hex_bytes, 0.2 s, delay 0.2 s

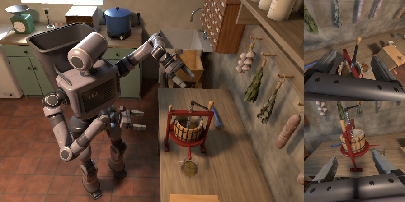R -28 899 864, 95 28 16, 16 0 -99, 94. L 204 688 957, 73 51 -45, -53 1 -85, 94. Camera 1195, 2 66 75, 100 -3 0

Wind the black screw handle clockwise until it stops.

done
